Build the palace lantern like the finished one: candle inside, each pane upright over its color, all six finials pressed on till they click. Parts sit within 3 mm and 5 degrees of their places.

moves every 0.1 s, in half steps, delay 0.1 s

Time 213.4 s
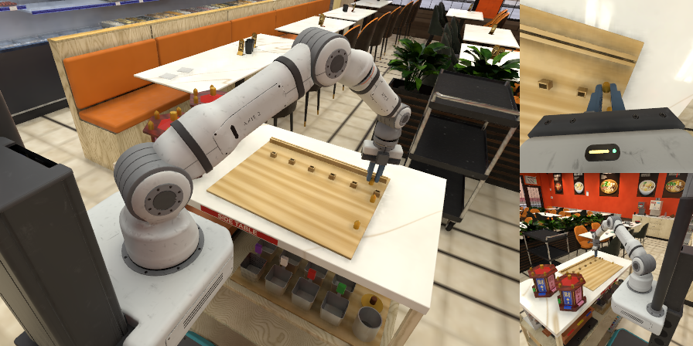C535 R599649456500600500598500479015e532541412

R413462557
R407462562
R405462563
R404464565
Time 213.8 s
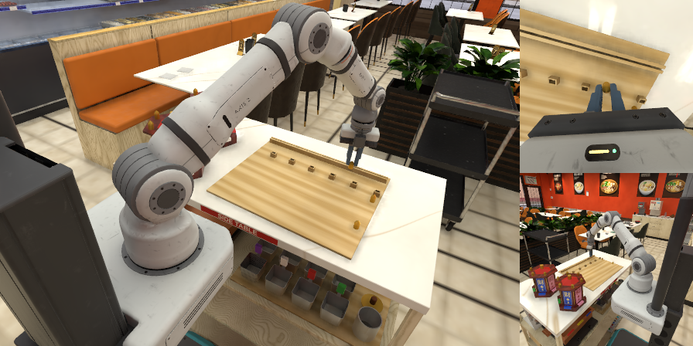C535 R580641469500600500598500479015e520531417

R404464565
R405464563
R405464563
R405464563
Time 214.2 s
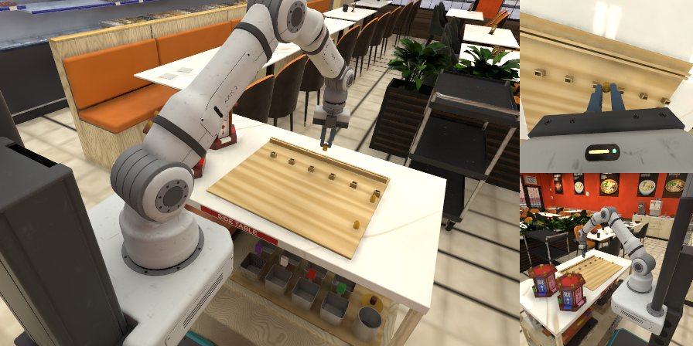C535 R562634481500600500598500479015e511526421

R407462565
R407464565
R407464565
R405464563
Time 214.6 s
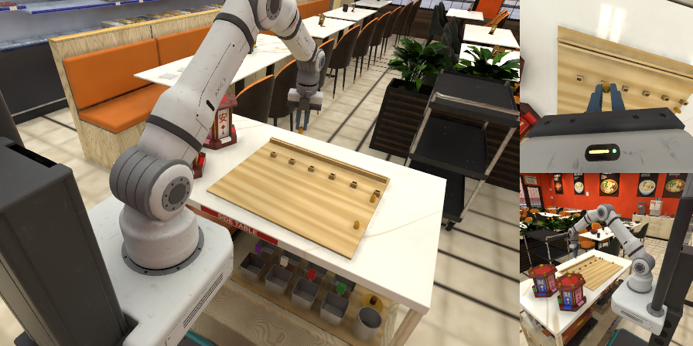C535 R539625497500600500598500479015e496522427

R405464563
R405464563
R405464563
R405464563
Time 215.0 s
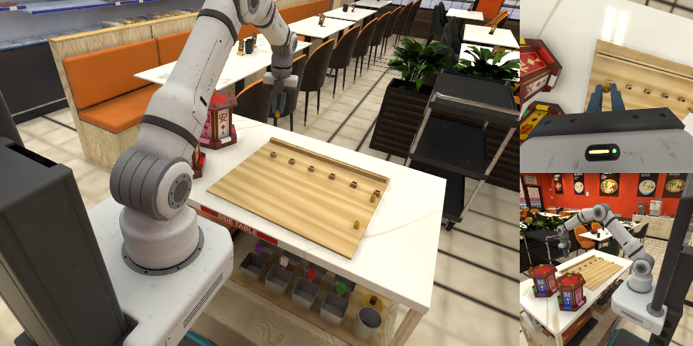C535 R519618510500600500598500479015e486522432

R405464563
R407464565
R407466565
R409468562
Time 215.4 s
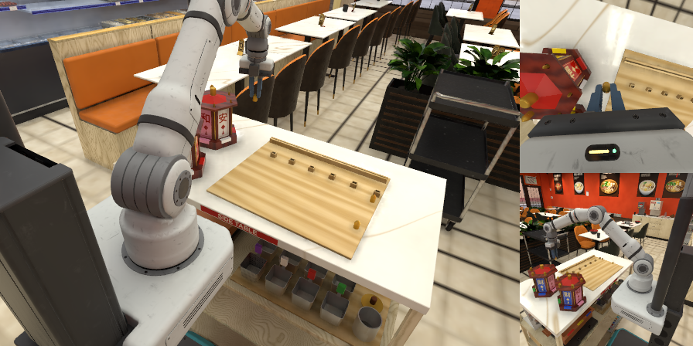C535 R501611523500600499598500479015e479525436

R413470557
R430478548
R447490536
R470502519
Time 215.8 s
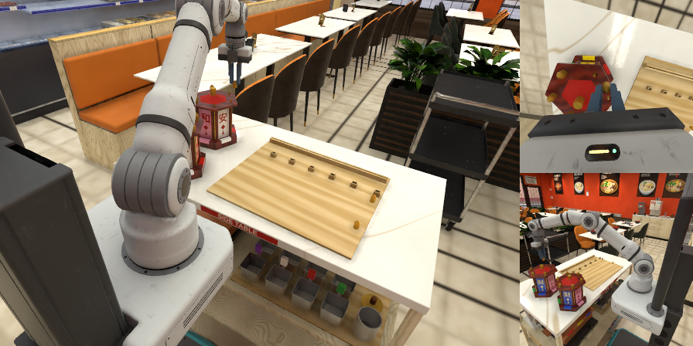C535 R481604536500600499598499479015e470534445

R488510508
R496510502
hold
hold
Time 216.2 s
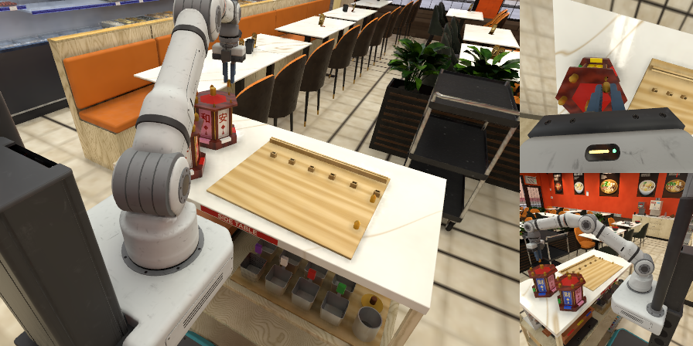C535 R479606538500600500598500479015e469535446

R501498498
hold
hold
hold
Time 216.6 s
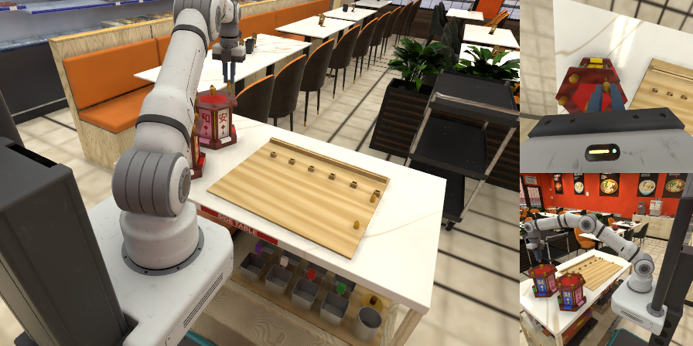C535 R479606538500600500598500479015e469535446

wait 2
R500510500
R499522502
R499528502
R499526502
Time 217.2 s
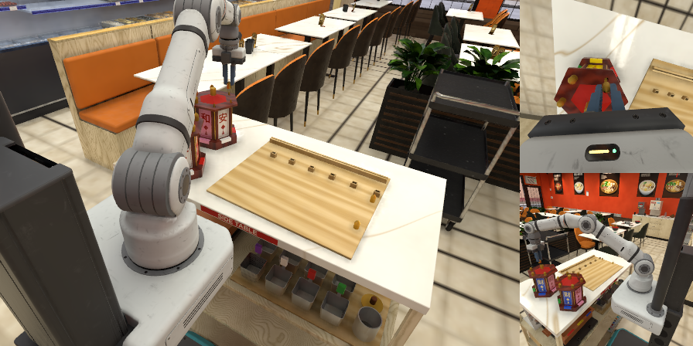C535 R479609538500600499598500479015e469536447

R500524500
R500522500
R500522500
R500520500
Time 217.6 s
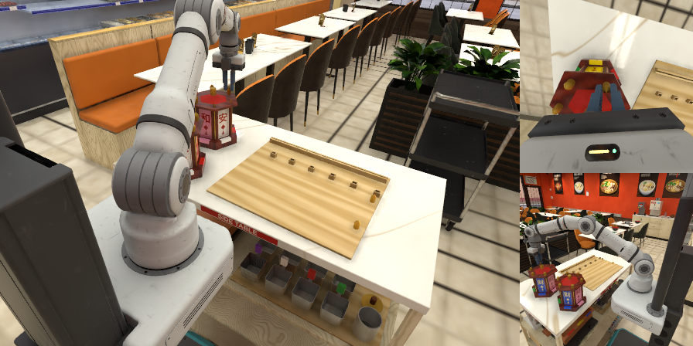C535 R479614538500600500598500479015e469537447

R500526500
R500534500
R500534500
hold
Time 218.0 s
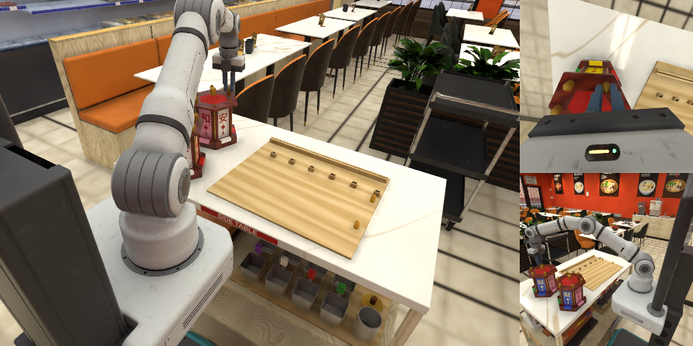C535 R478614538500600501598500479015e469537447

hold
R500522500
R500510500
R500500500
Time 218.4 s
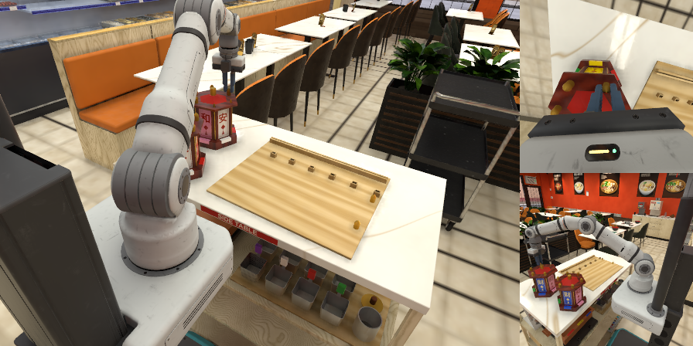C535 R478615538500600500598500479015e469537447

R500492500
R500490500
hold
hold
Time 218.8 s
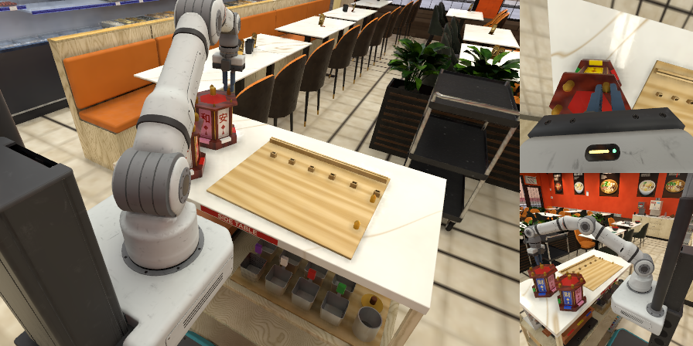C535 R478614538500600499598500479015e469538447

hold
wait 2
R501500498
R501502498
R501502498
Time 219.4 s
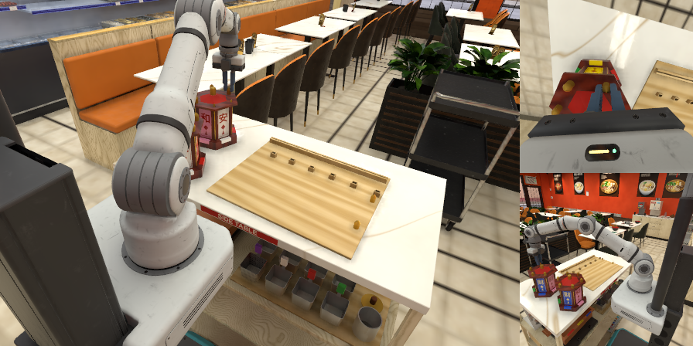C535 R479614538500600500598500479015e469538447

hold
hold
hold
R498500499501500498512
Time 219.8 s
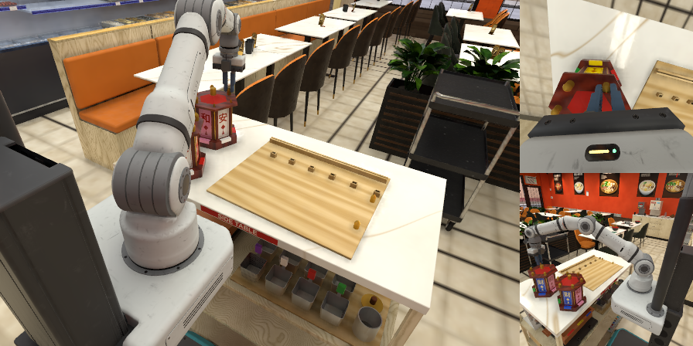C535 R479614538500600500598500479015e469538447

hold
hold
hold
hold
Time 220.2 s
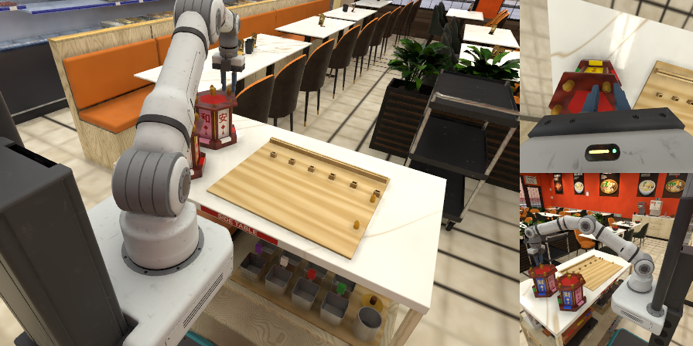C535 R478614538500600500598500479027e469537447

hold
hold
R500482500
R503468497
R513468488500502500500
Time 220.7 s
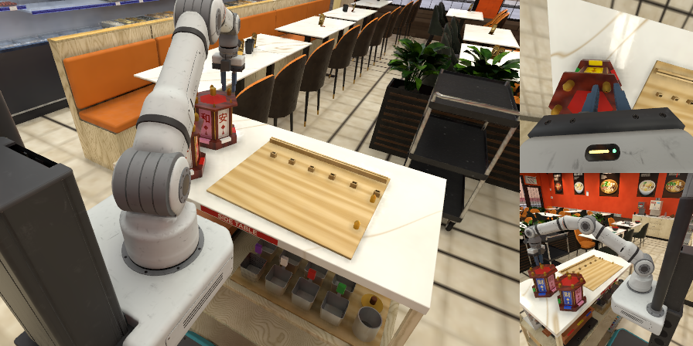C535 R478612538501600500598500479027e469536446

R528478474
R553482454
R576484434500502500506
R589486421
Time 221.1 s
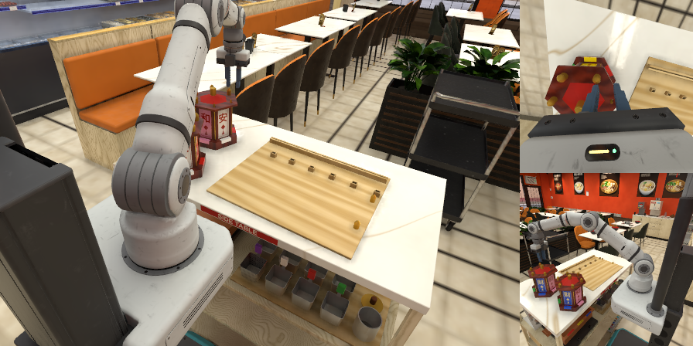C535 R485608533501600500598500478027e472530442

R594492420500502500500
R594498420
R594502420499502502500
R592506418497504500500
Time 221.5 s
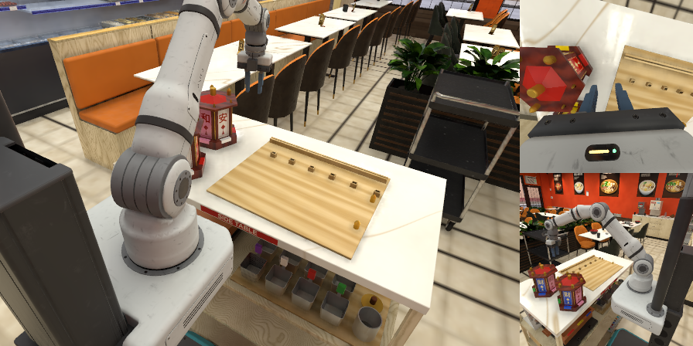C535 R507606514500600501597500477033e482517428

R592510418
R594514420
R594518420500502500500
R592522421
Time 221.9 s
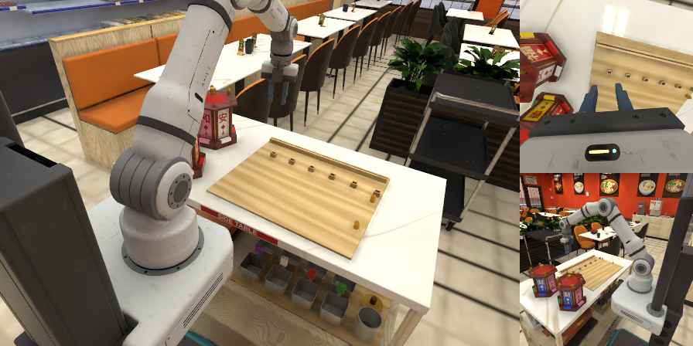C535 R525608498500600500597500475033e488513421

R589526421498504499500
R589528421
R591530423501502498500
R591534423500502500500
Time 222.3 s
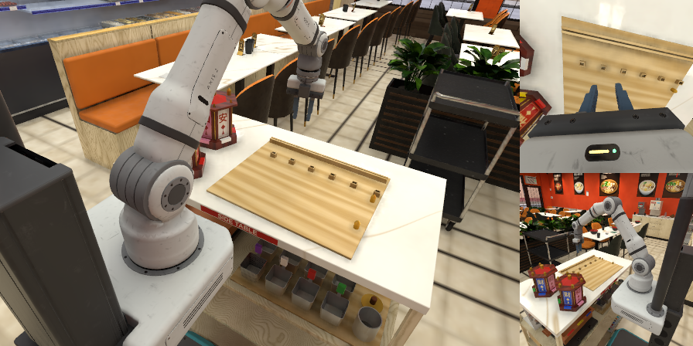C535 R544614481500600500596500473033e497512414

R589536421
R588540423498502499500
R587542424
R586546426500504497500
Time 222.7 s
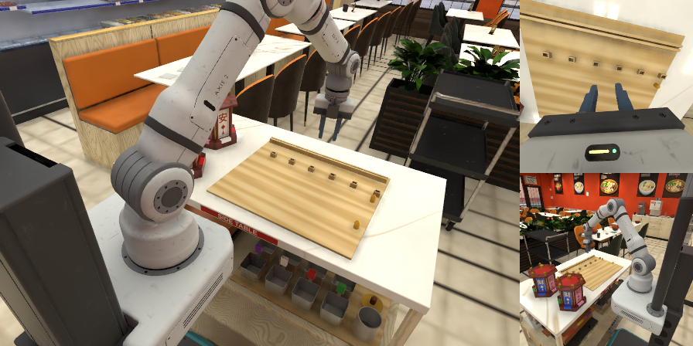C535 R564622465500600500596500472033e508515409

R585552426
R584554427500502500500
R582554430500502500500
R575552435
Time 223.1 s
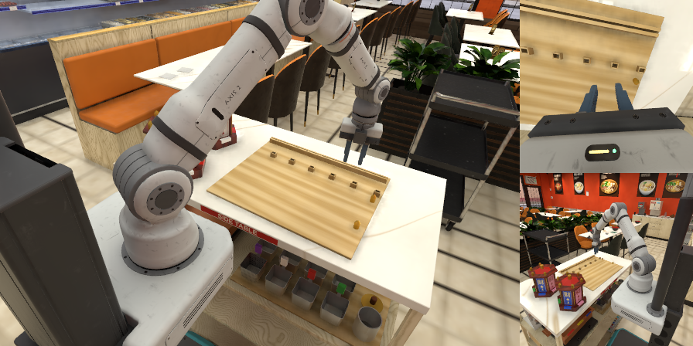C535 R585634447500600500595500470033e523523403

R564548444
R545540460498502499500
R528528474
R512514489
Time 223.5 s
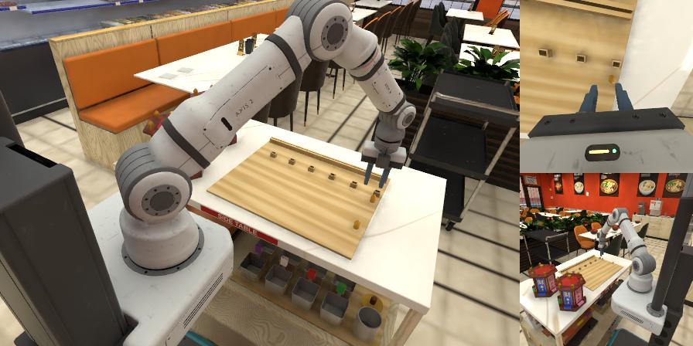C535 R597644436500600500595500468033e531530400

hold
hold
hold
hold
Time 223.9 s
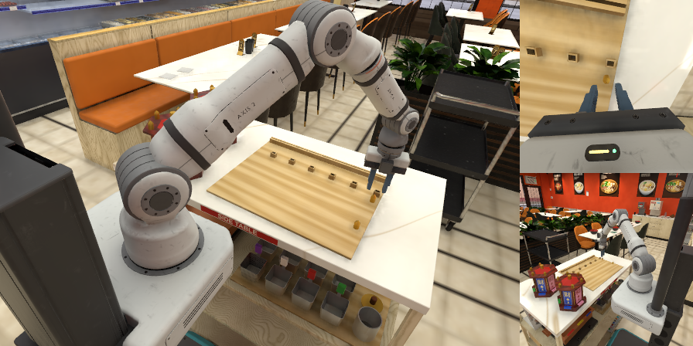C535 R598645436500600500595500468033e532531400

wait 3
R502518501
R503536503
R503542503
R502532501
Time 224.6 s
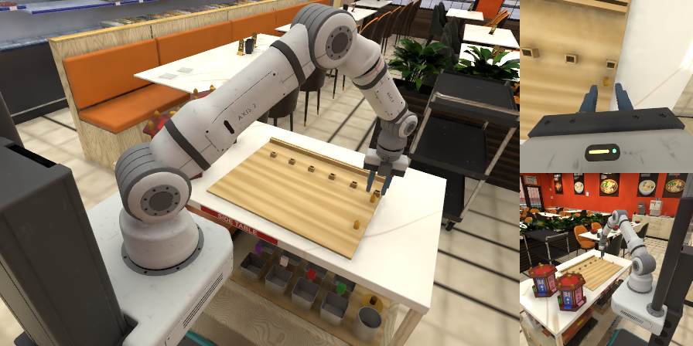C535 R598650436500600500595500468033e534534401

R500518500
hold
hold
hold
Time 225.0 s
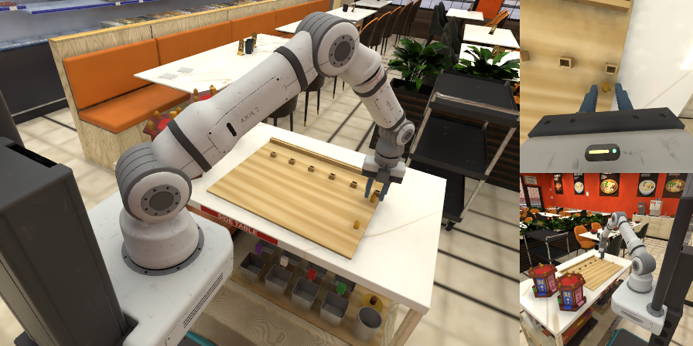C535 R598654436500600500595500468033e535536402

hold
R500498500500500500475
hold
hold
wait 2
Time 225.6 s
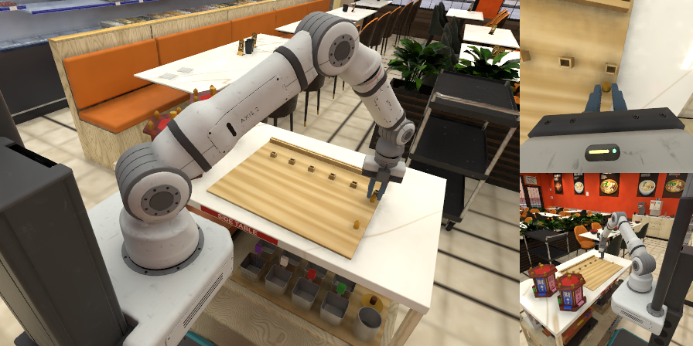C535 R598653436500600500595500468016e534536402

hold
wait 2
R497488500
R493476502
R474468515
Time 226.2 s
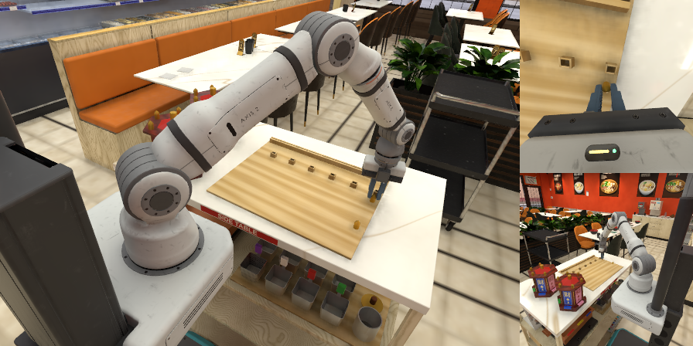C535 R598652436500600500595500468015e533534402

R450468528
R425464544
R409462550
R400462554
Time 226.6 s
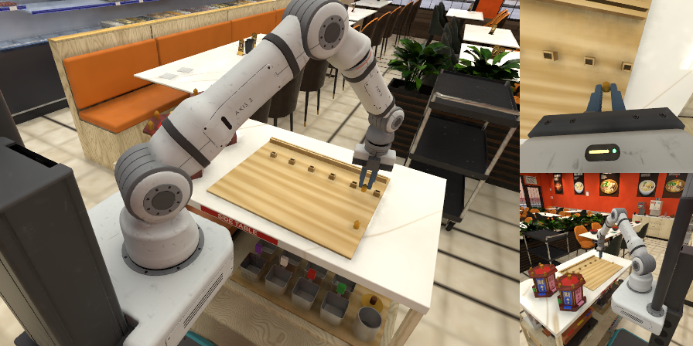C535 R588646442501600500595499468015e527527404

R399464555502500501500
R401464557
R401464557
R401464557
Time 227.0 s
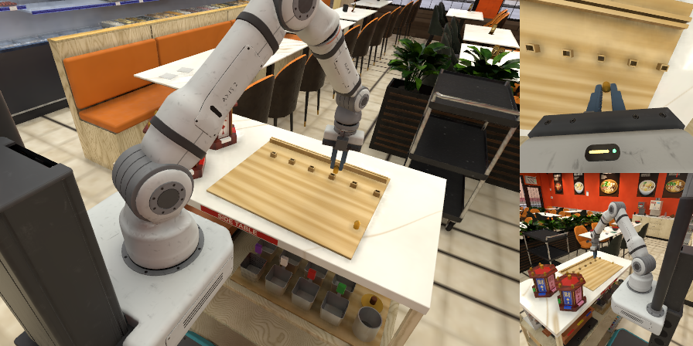C535 R564637455501600500595499468015e510516408

R402464555
R400464554
R400464554
R401464557
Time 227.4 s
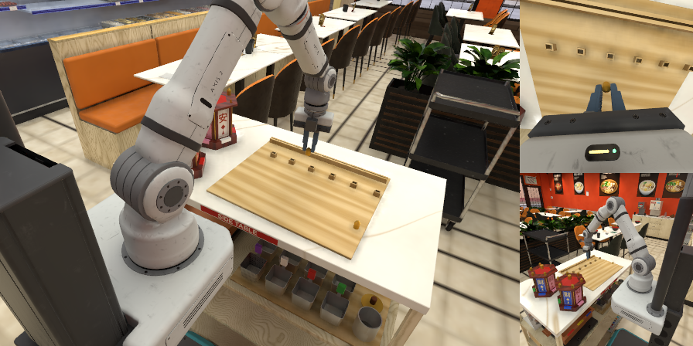C535 R543629467501600500595499468015e497510411

R401464557
R402464555
R402462555
R400464554
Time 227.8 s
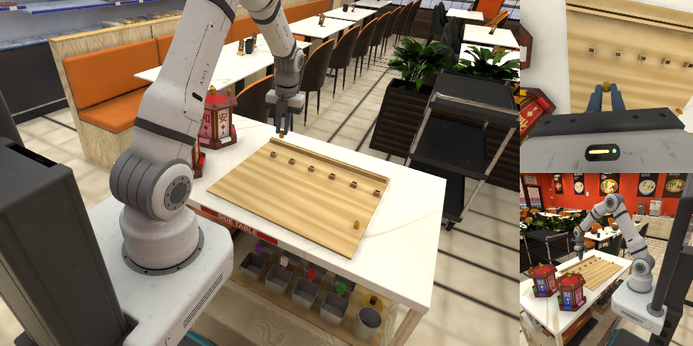C535 R521621479501600500595499468015e485507413

R399464555
R401464557
R402464555
R402464555
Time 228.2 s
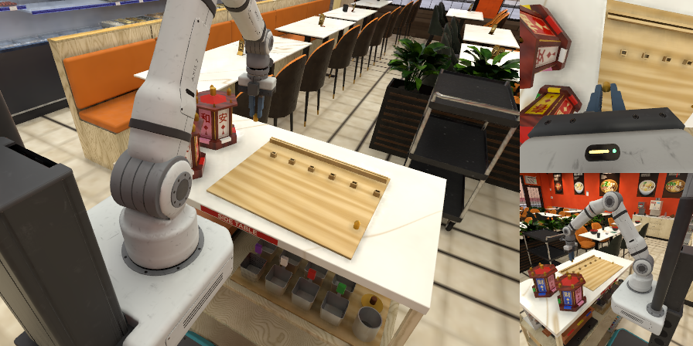C535 R500613491501600500595499468015e475506415

R402466555
R403468554
R410470552
R426478542
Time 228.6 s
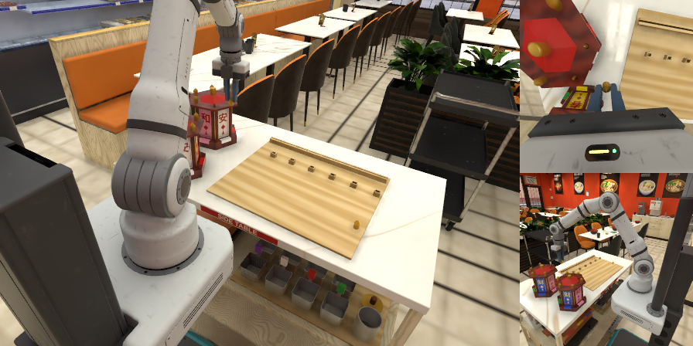C535 R478606503501600500595499468015e466508420

R444488531
R469500518
R486510507
R496510502
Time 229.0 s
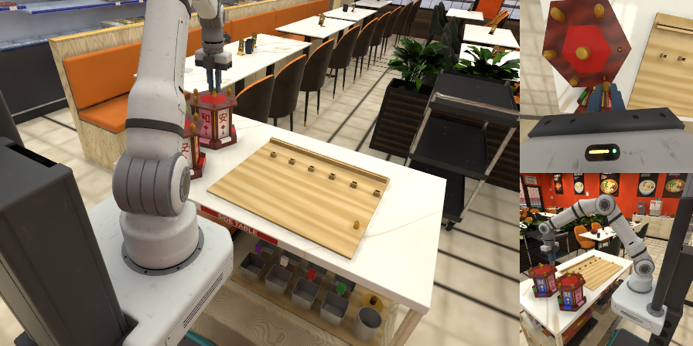C535 R469604508501600500595499468015e463509423

R500504500
hold
hold
hold
hold
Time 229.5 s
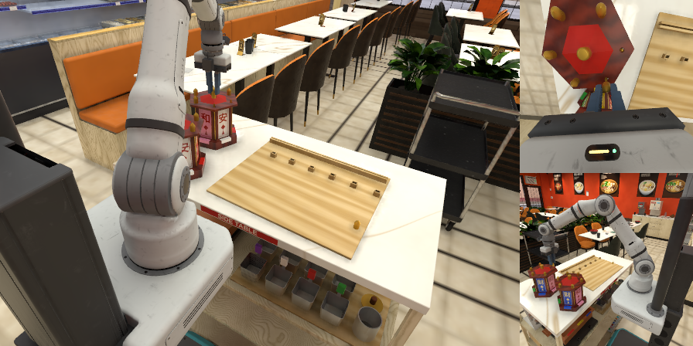C535 R468606509500600500595500468015e463510423

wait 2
R500512500
R499524502
R499528502
R499526502
